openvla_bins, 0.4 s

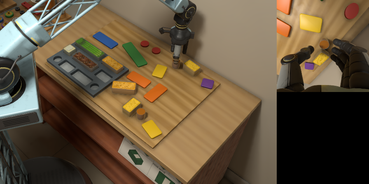R 197 -187 1685, -2 66 75, 23 -73 65, 58, tips 0 -41 175, 30 40 178, 0 39 178, -30 40 178. Base. Camera 1243, 2 -66 -75

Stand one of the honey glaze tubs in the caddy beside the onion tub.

127 139 145 128 128 128 98 128 128 128 128 128 128 128 128 128 128 128 128 128 128 128
